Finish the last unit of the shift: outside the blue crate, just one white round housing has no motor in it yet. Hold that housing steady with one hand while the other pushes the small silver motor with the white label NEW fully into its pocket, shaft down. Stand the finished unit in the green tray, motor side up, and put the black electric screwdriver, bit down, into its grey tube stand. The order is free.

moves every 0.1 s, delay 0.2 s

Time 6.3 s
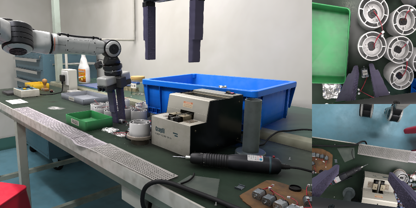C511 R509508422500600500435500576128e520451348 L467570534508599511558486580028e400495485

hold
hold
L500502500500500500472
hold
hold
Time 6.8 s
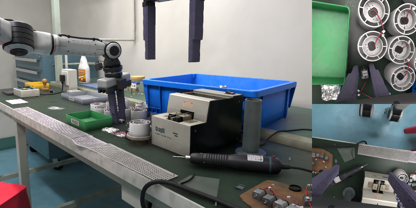C511 R509508422500600500435500576128e520451348 L467571534508599511558486580027e400495484

hold
hold
hold
hold
hold
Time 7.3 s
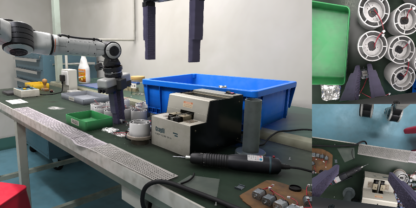C511 R509508422500600500435500576128e520451348 L467571534508599511558486580018e400495484

L500496500
L499489499
L498479497e489491507
L498472493499500499500
L500470485497500497500
L502472475495500495500
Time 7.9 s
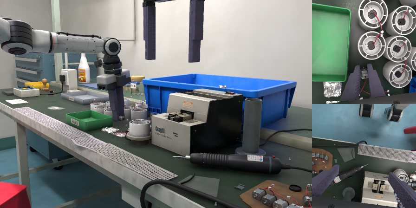C511 R509508422500600500435500576128e520451348 L467566534508599512558486580018e398494486

L505478463493501491500
R500500500500500500480 L508484454491501489500
R498503503501499501500 L509490448489501487500
R496507506503499503460 L511494444488501486500e470512500
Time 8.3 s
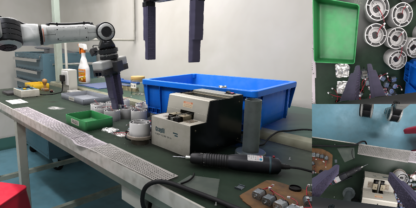C511 R509508422500600500435500576128e520451348 L468554523517598506557485581018e388493490

R492512510506498506500 L511498442488501485500e471513498
R489517514509497509460 L511500442488501485500
R486522518511496511473 L511502442488501485500
R484525521512495512472 L511502443488501485500
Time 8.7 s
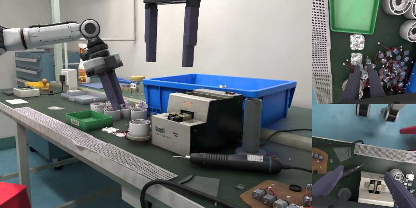C511 R507511425495600505434493575096e521454348 L472551500536593491555486582018e375498490

R483525522512495513500 L511501443488501485500
R483524522513495513480 L510500444488501485500
R483525522513495513500 L509500450489501487500
R483524521513495513497 L507500458491501489500
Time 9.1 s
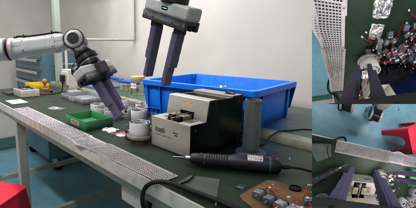C511 R500521433477595520433469567049e523465345 L477552475555580476553488584018e365505486

R483524520512495512500 L505500470494500492500
R484524519510496510500 L503500481496500495500
R483525518507497508500 L502500490498501497500
R483525517505498505500
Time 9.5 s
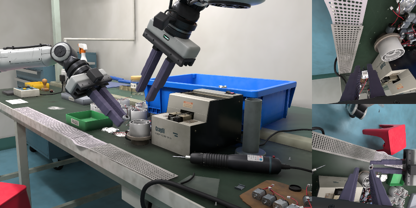C511 R493532443457584534436445554027e523479344 L480552457567566466552491585018e359511482

R484523514503499502500
R486520511
R489516508
R493512506
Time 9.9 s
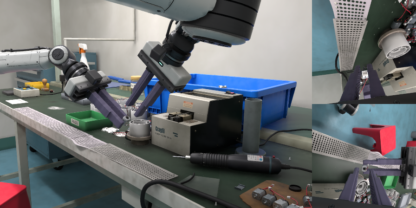C511 R486542450449577539439436547027e520488349 L480552454569564465552491585018e359513481

R496507503
R497504502
hold
hold
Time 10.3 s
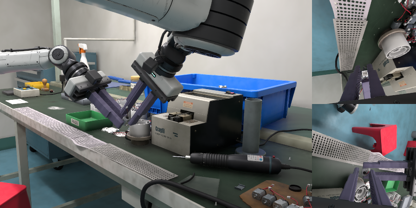C511 R482548453449577539439436547027e518491352 L480552454569564465552491585018e359513481

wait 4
R500500500500500500473
hold
hold
hold
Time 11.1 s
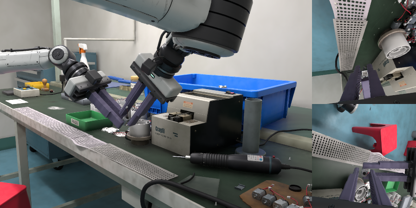C511 R482548453449577539439436547027e518491352 L480552454569564465552491585018e359512481

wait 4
L500500500500500500516
hold
R500500500
hold
hold
